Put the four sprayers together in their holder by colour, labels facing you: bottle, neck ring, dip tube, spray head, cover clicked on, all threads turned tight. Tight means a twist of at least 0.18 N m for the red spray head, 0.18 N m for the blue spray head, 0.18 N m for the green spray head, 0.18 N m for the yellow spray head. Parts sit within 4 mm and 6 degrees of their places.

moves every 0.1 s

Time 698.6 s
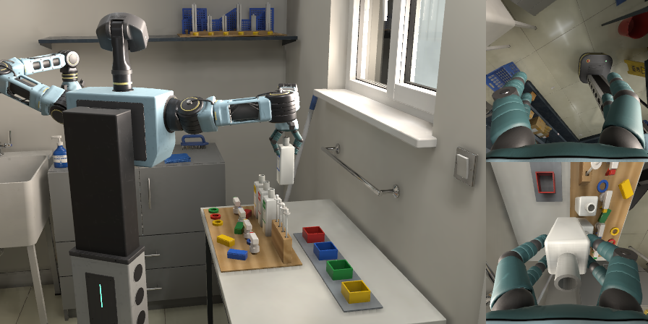C516 R541628727500600501402500481050t519468630i519534631m481533631r481467631e529573651 L327599770500600500595500470112t519566631i519434631m481434631r481566631e285554707

R534537432
R534537432
R534537433
R535537433
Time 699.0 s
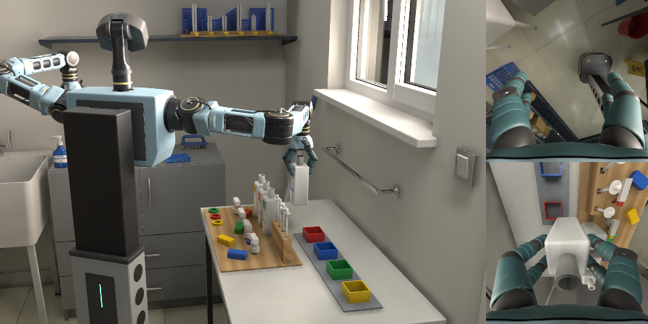C516 R552640705500600501402500480050t519468630i519534631m481533631r481467631e524585633 L327599770500600500595500470112t519566631i519434631m481434631r481566631e285554707

R535538433
R535538433
R534538434
R530535440e486510480
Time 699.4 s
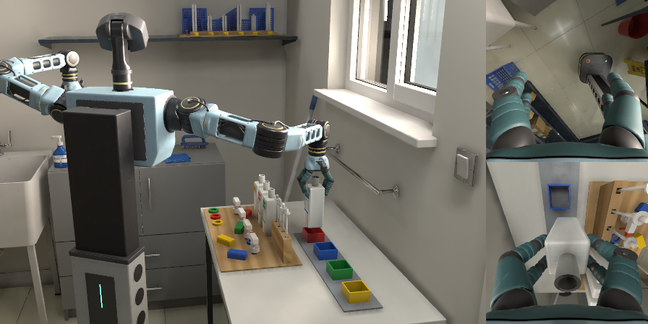C516 R564653683499600501402499480050t519468630i519534631m481533631r481467631e518591622 L327599770500600500595500470112t519566631i519434631m481434631r481566631e285554707

R525531449e489509486
R517521465
R509512480
R504504491
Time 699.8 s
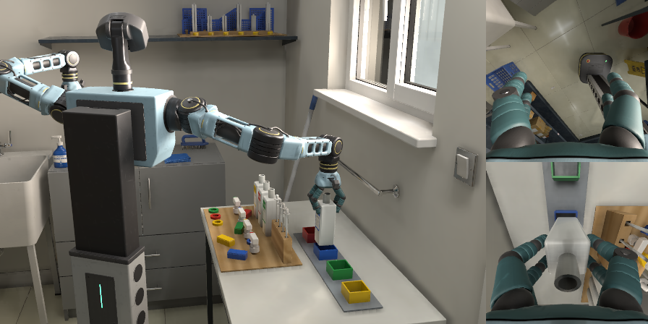C516 R571662670499600500402499480050t519468630i519534631m481533631r481467631e515593618 L327599770500600500595500470112t519566631i519434631m481434631r481566631e285554707

R501501496
hold
hold
R500504500499500499500
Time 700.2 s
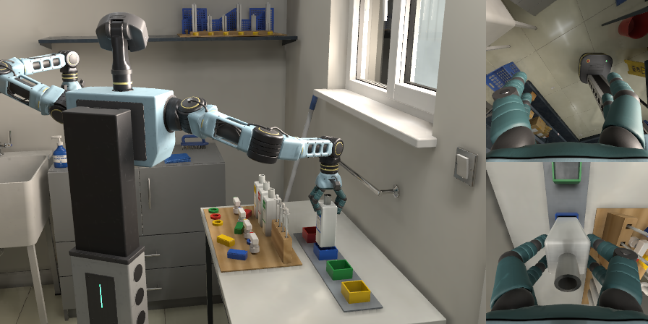C516 R571662669500600500402500480050t519468630i519534631m481533631r481467631e515593618 L327599770500600500595500470112t519566631i519434631m481434631r481566631e285554707

R500509500
R500514500
R499517500
R499519500
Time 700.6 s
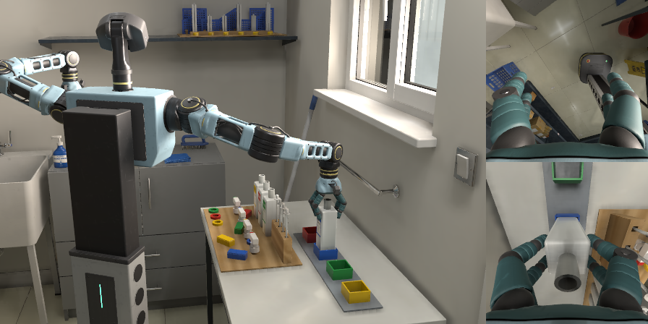C516 R571667669500600499402500480050t519468630i519534631m481533631r481467631e516593619 L327599770500600500595500470112t519566631i519434631m481434631r481566631e285554707

R499520500
R499516499e502503504
R500512499t500515497i500476494m500476494r500523494
Rt500505499i500492499m500492499r500508499
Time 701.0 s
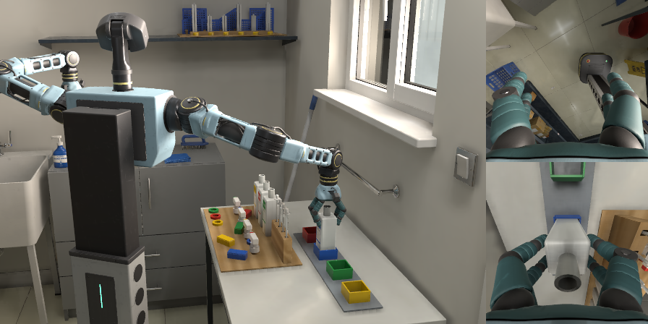C516 R571673669500600499402500480050t519468630i519534631m481533631r481467631e517593621 L327599770500600500595500470112t519566631i519434631m481434631r481566631e285554707

Rt500499500i500501500m500501500r500499500
Rt500497500i500503500m500503500r500497500
Rt500495500i500505500m500505500r500495500
Rt500493500i500506500m500506500r500494500
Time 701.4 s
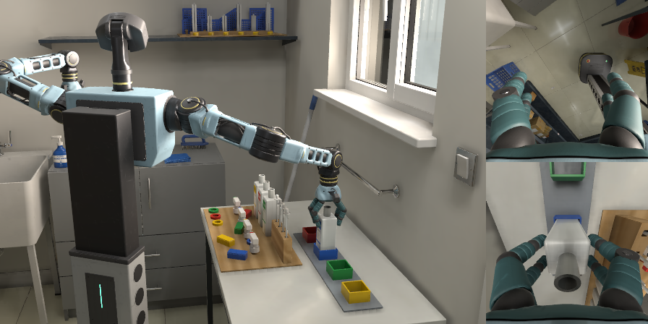C516 R571673669501600499402500480058t519464630i519538631m481537631r481464631e517593621 L327599770500600500595500470112t519566631i519434631m481434631r481566631e285554707

Ri500504500m500504500
Rt500497500i500502500r500497500
hold
hold
hold
R499500500
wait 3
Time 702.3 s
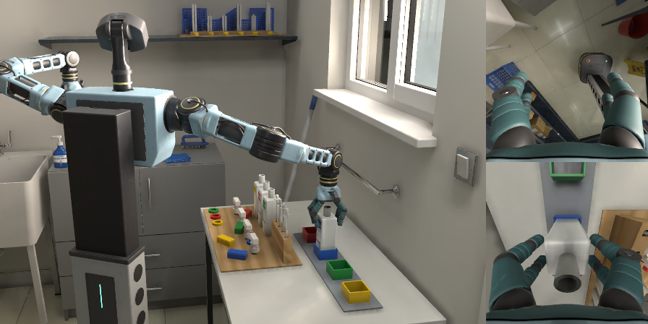C516 R571673669501600499402500480065t519459630i519540631m481540631r481460631e517593621 L327599770500600500595500470112t519566631i519434631m481434631r481566631e285554707

R499489499
R498478500
R496460502e494500491
R493448505t500496500i500504500m500504500r500496500e494499491
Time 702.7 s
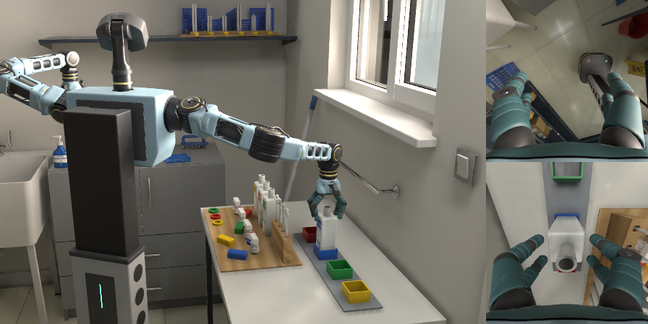C516 R571665670501600499402501480065t519459630i519540631m481540631r481460631e516593619 L327599770500600500595500470112t519566631i519434631m481434631r481566631e285554707

R486443512e495498492
R478446520e498497496
R467457530e502498502
R459469539500500501500
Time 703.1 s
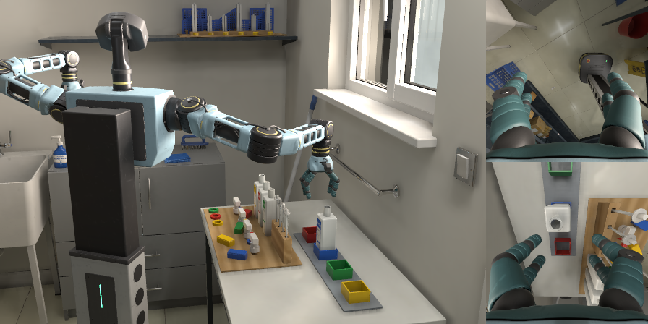C516 R563648677501600499402501481072t519456630i519544631m481544631r481456631e515592617 L327599770500600500595500470112t519566631i519434631m481434631r481566631e285553707

R452483546
R448493550
R446502551e514492520
R446508551
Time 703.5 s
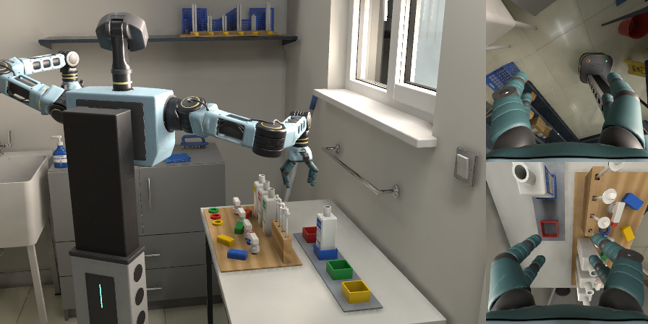C516 R546646694501600499402501481072t519456630i519544631m481544631r481456631e518589622 L327599770500600500595500470112t519566631i519434631m481434631r481566631e285553707

R447513550501501501500
R449516548
R454517542
R462516535
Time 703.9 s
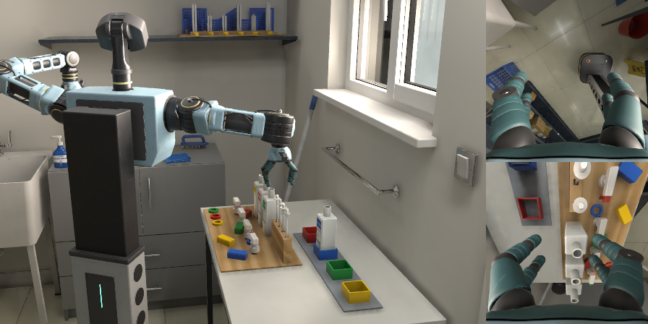C516 R530651710501600499402501481072t519456630i519544631m481544631r481456631e525584634 L327599770500600500595500470112t519566631i519434631m481434631r481566631e285553707

R474512523
R484507512
R492503504
R497501501501500501500
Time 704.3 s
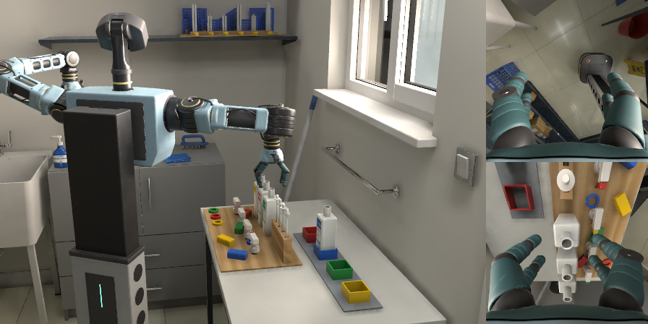C516 R525654715501600499402500481072t519456630i519544631m481544631r481456631e527581641 L327599770500600500595500470112t519566631i519434631m481434631r481566631e285553707

hold
hold
hold
R499512499
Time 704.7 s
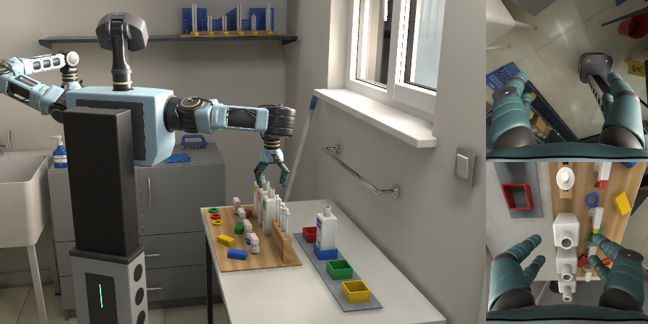C516 R525654716500600500402500481072t519456630i519544631m481544631r481456631e527581641 L327599770500600500595500470112t519566631i519434631m481434631r481566631e285553707

R500525499
R500540498501500500500
R500546498
R500541499
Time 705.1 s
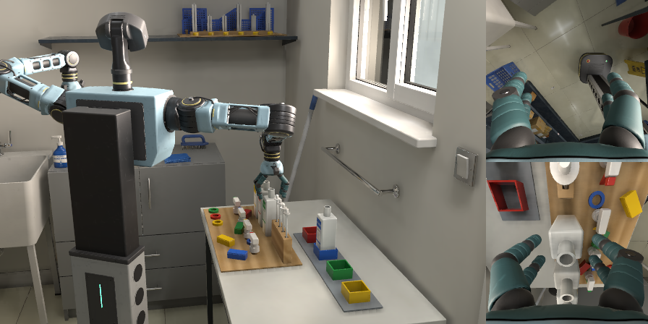C516 R525667715500600500402500481072t519456630i519544631m481544631r481456631e528580645 L327599770500600500595500470112t519566631i519434631m481434631r481566631e285553707

R500530499e501503513
R500517499e500503506
Re499503502
hold
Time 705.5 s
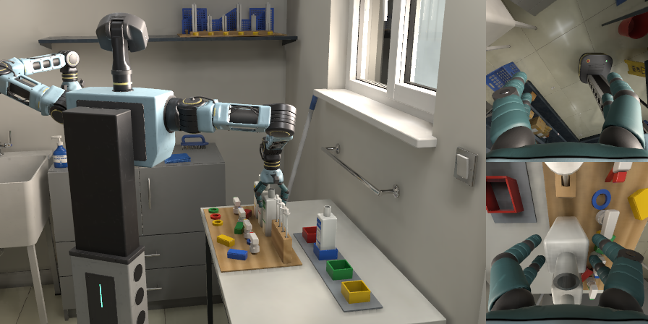C516 R525673715500600500402500481072t519456630i519544631m481544631r481456631e528581648 L327599770500600500595500470112t519566631i519434631m481434631r481566631e285554707

Rt500507500i500494500m500493500r500507500
Rt500514500i500488500m500487500r500513500
Ri500488500
Rt500503500i500495500m500495500r500505500
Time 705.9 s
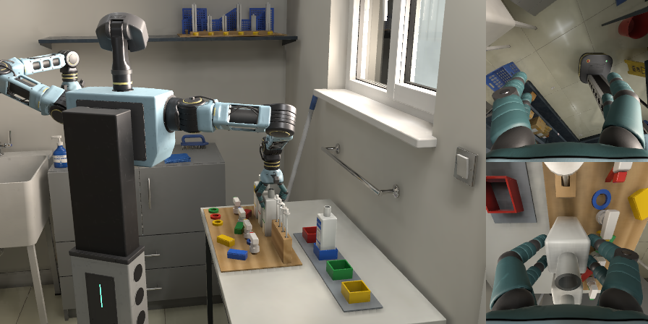C516 R525673715500600500402500481053t519467631i519536631m481535631r481465631e528581648 L327599770500600500595500470112t519566631i519434631m481434631r481566631e285554707

R499500499t500508499i500485498m500485498r500515498
Rt500517496i500473493m500473493r500527493
Rt500522495i500467490m500467490r500534490
hold
hold
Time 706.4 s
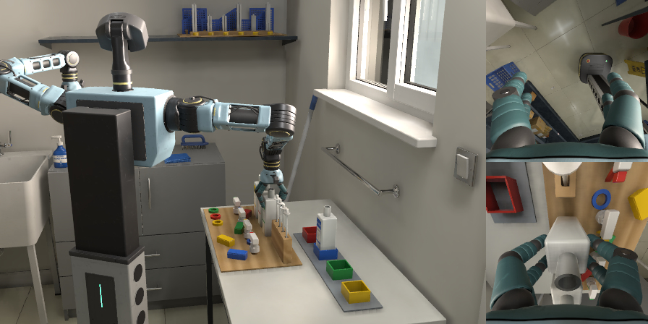C516 R525673715500600501402500481050t519468630i519534631m481533631r481467631e528581648 L327599770500600500595500470112t519566631i519434631m481434631r481566631e285554707

R500488499r500532490
R500474499r500531490
R500453499t500519495m500469490
R500436498
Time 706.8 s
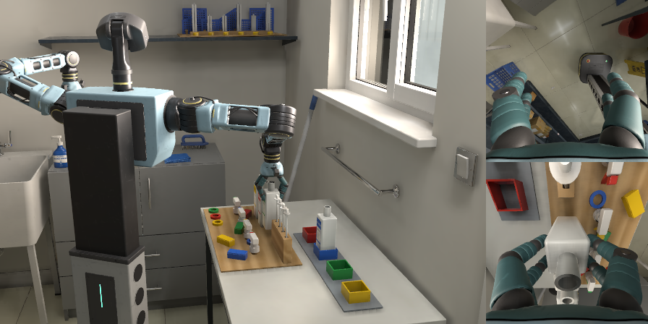C516 R525664715500600501402500481050t519468630i519534631m481533631r481467631e528581644 L327599770500600500595500470112t519566631i519434631m481434631r481566631e285554707

R502424496i500469491
R504420493
R508420487
R512422480
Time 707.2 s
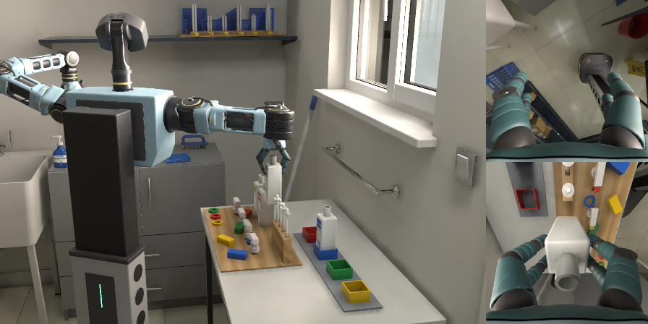C516 R527637713500600501402500481050t519468630i519534631m481533631r481467631e526581636 L327599770500600500595500470112t519566631i519434631m481434631r481566631e285554707

R519426470
R525433461
R531445450
R537457442e486503471
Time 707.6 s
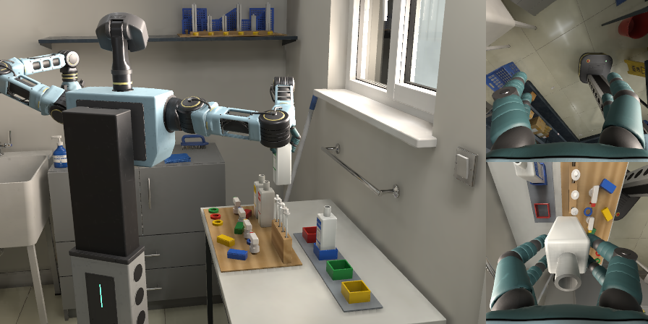C516 R536615700500600501402500482050t519468630i519534631m481533631r481467631e523583628 L327599770500600500595500470112t519566631i519434631m481434631r481566631e285554707

R541472436e481498464
R544484433499499500500e478487461
R544496431e474480459
R544506431e471472463
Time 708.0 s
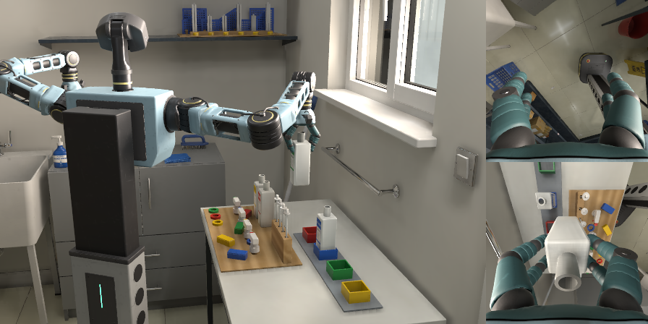C516 R550610677499600501402499481050t519468630i519534631m481533631r481467631e515581616 L327599770500600500595500470112t519566631i519434631m481434631r481566631e285554707

R543517433e473473469
R542528435e477482476
R539540440e484495484
R536549445e489503489
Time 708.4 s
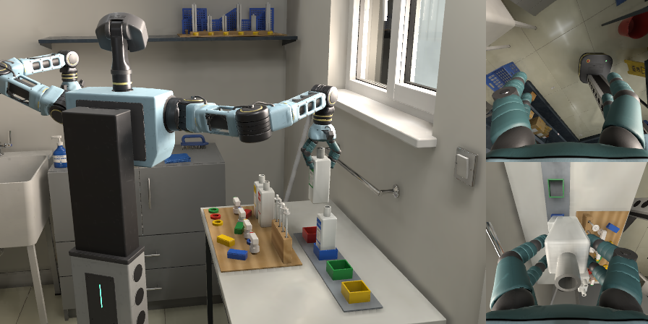C516 R563620656499600501402499480050t519468630i519534631m481533631r481467631e507575607 L327599770500600500595500470112t519566631i519434631m481434631r481566631e285554707

R532559451e493507493
R528565456e499509498
R524570462e503511502
R521571467e506514506 Le499502500
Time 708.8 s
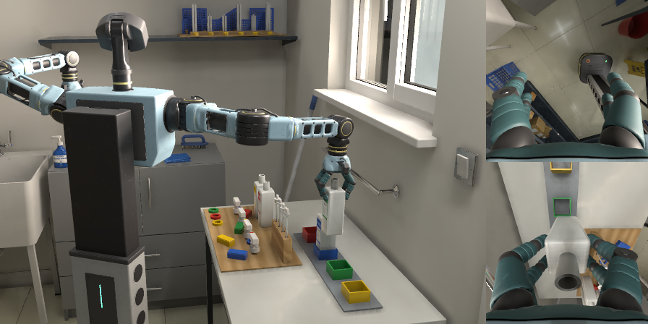C516 R573643642498600501402499480050t519468630i519534631m481533631r481467631e506577606 L327599770500600500595500470112t519566631i519434631m481434631r481566631e285554707

R517566473e509515509 Le501498500
R513556479e508513509
R508539486
R504522492
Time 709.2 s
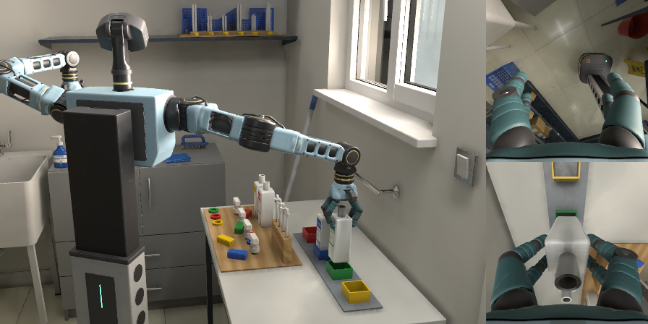C516 R577661635499600501402499480050t519468630i519534631m481533631r481467631e509582609 L327599770500600500595500470112t519566631i519434631m481434631r481566631e285553707

hold
R499502499
hold
R499500499
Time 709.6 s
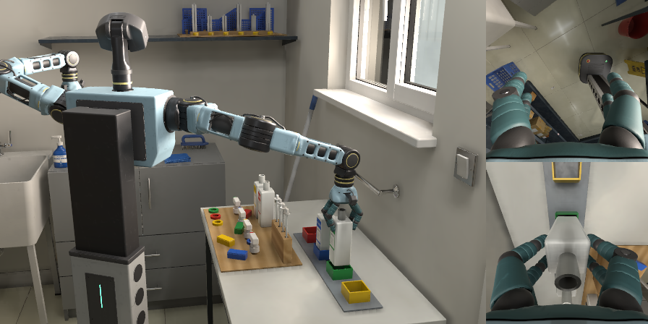C516 R577662635500600500402500480050t519468630i519534631m481533631r481467631e509582609 L327599770500600500595500470112t519566631i519434631m481434631r481566631e285553707

hold
hold
R500504500
R499509499500499500500
R499514499
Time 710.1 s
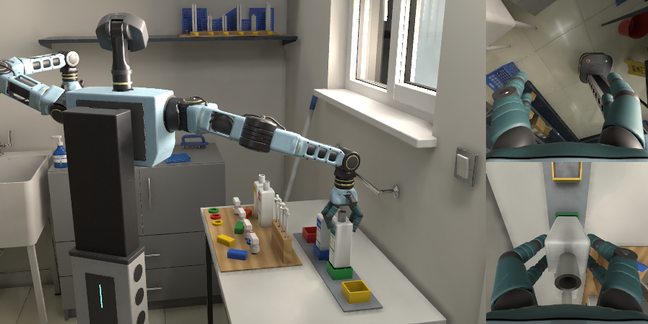C516 R577664634500600500402500480050t519468630i519534631m481533631r481467631e510583609 L327599770500600500595500470112t519566631i519434631m481434631r481566631e285553707

R499516499
R500519499
R500519500
R499516500
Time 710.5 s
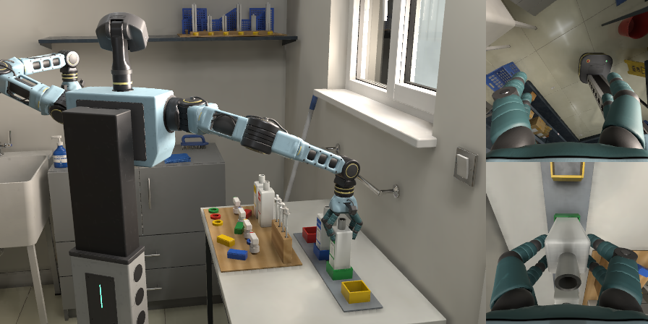C516 R577671634499600500402499480050t519468630i519534631m481533631r481467631e511584611 L327599770500600500595500470112t519566631i519434631m481434631r481566631e285553707

R499511500t500514497i500477494m500476494r500523494
R499506500500500500500t500505500i500492499m500492499r500508499
Rt500499500i500501500m500501500r500499500
Rt500497500i500503500m500503500r500497500
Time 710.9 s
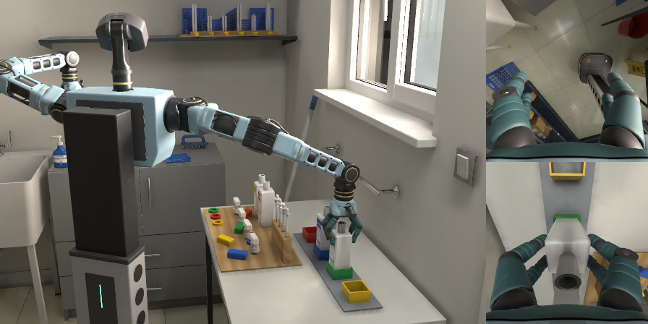C516 R577673634499600500402499480053t519466630i519536631m481535631r481466631e512585612 L327599770500600500595500470112t519566631i519434631m481434631r481566631e285553707

Rt500495500i500505500m500505500r500495500
Rt500493500i500506500m500506500r500494500
Ri500504500m500504500
Rt500497500i500502500r500497500
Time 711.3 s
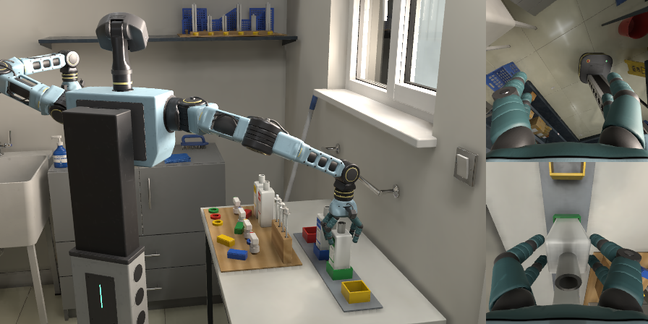C516 R577673634499600500402499480065t519459630i519540631m481540631r481460631e512585612 L327599770500600500595500470112t519566631i519434631m481434631r481566631e285553707

Rt500500501r500499500
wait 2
R499489499e497500496
R499476500e493495492
R496458505e489490487
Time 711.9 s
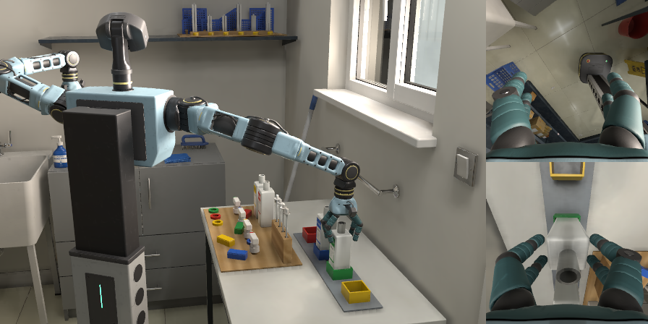C516 R577670634499600500402499480064t519460631i519540631m481540631r481460631e511585611 L327599770500600500595500470112t519566631i519434631m481434631r481566631e285553707

R491446513t500496500i500504500m500504500r500496500e490485487
R483444527e490486488
R476449541i500503500e492487491
R469461553e498491497
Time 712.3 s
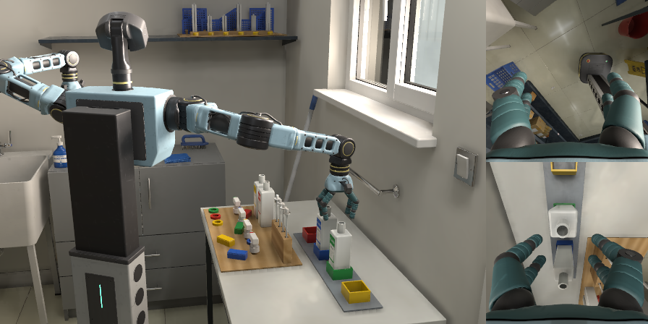C516 R573652642500600500402500480071t519457631i519543631m481543631r481457631e507580607 L327599770500600500595500470112t519566631i519434631m481434631r481566631e285553707

R465472561e504494503
R462483566e508497508
R460491568e514499514
R459496569e518500520
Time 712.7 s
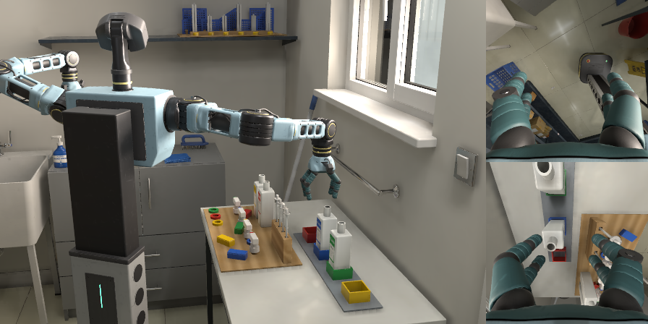C516 R562645664500600500402500480071t519456631i519544631m481544631r481456631e509578609 L327599770500600500595500470112t519566631i519434631m481434631r481566631e285553707

R459498569e521501526
R459500570e524501531
R459502570500501501500e526502538
R459505569
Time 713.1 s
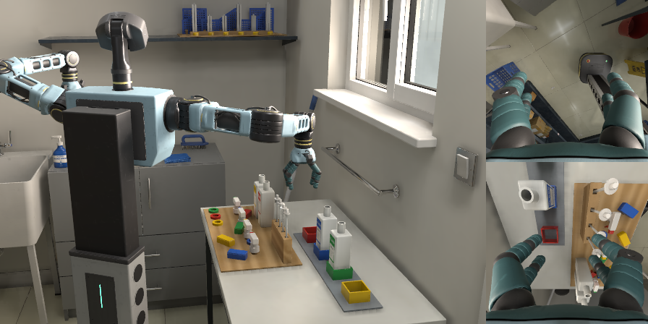C516 R549645687500600500402500480071t519456631i519544631m481544631r481456631e517578618 L327599770500600500595500470112t519566631i519434631m481434631r481566631e285553707

R459506569
R460509568501500500500
R460511567
R460514567501500500500
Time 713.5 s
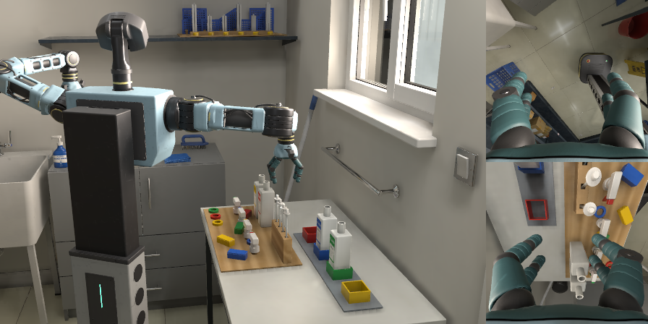C516 R536648711500600499402500480071t519456631i519544631m481544631r481456631e526579636 L327599770500600500595500470112t519566631i519434631m481434631r481566631e285553707

R461515565
R464514559
R470512549
R479508533
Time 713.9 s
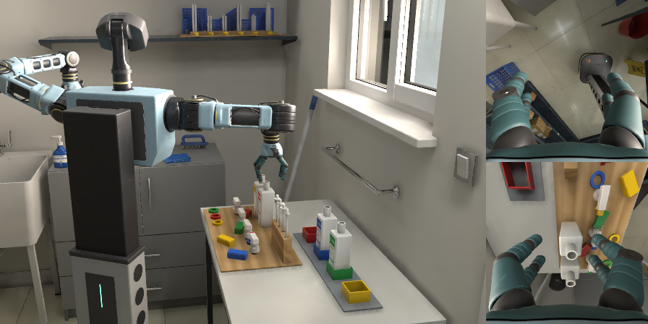C516 R524653732500600499402500481071t519456631i519544631m481544631r481456631e529581657 L327599770500600500595500470112t519566631i519434631m481434631r481566631e285553707

R488504518
R495501507
hold
hold
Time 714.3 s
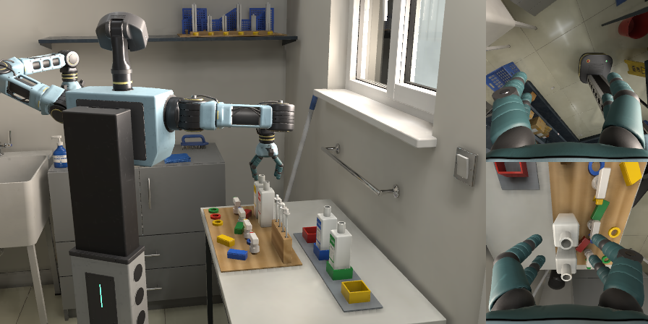C516 R521654737500600500402500481071t519456631i519544631m481544631r481456631e529582662 L327599770500600500595500470112t519566631i519434631m481434631r481566631e285553706

hold
hold
R500508499
R500517499500501499500
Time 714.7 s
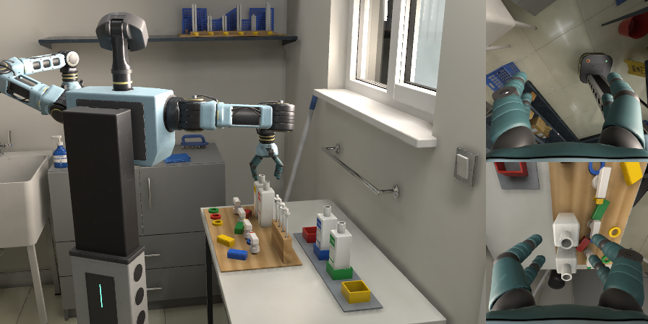C516 R521654737500600500402500481071t519456631i519544631m481544631r481456631e529582662 L327599770500600500595500470112t519566631i519434631m481434631r481566631e285553706

R500529499
R500536499
R500537499e498507511
R500533499
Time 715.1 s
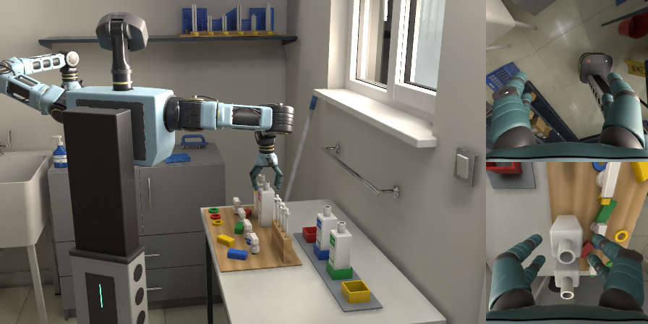C516 R521665737500600500402500481071t519456631i519544631m481544631r481456631e528584665 L327599770500600500595500470112t519566631i519434631m481434631r481566631e285553706

R500526499
R500518499
R500511498
hold
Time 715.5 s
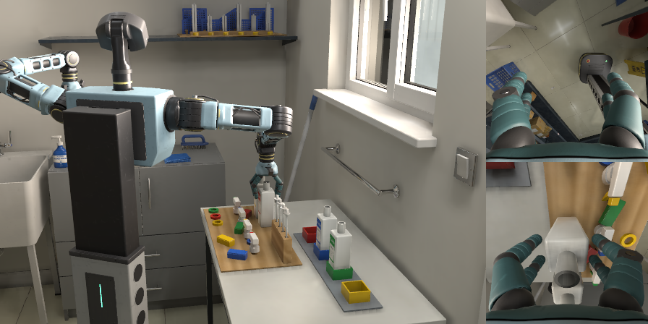C516 R521673737500600500402500482071t519456631i519544631m481544631r481456631e528586667 L327599770500600500595500470112t519566631i519434631m481434631r481566631e285553706

hold
Rt500505500i500494500m500494500r500506500
Rt500511500i500488500m500488500r500512500
R500500499t500511500i500488500m500488500r500512500
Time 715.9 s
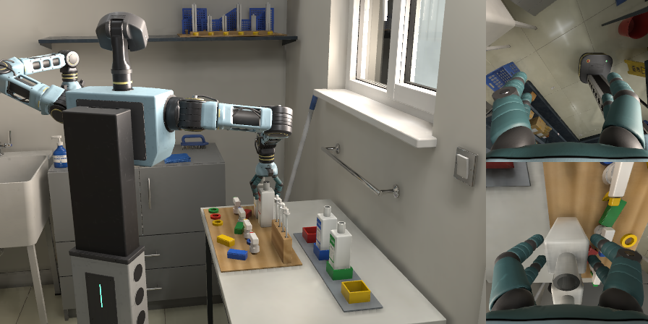C516 R521673737500600500402500481063t519461631i519539631m481539631r481460631e528586667 L327599770500600500595500470112t519566631i519434631m481434631r481566631e285553706

Rt500502500i500496500m500496500r500504500
Rt500508499i500486498m500486498r500514498
Rt500517496i500474494m500474494r500526494
Rt500523494i500466489m500466489r500534489
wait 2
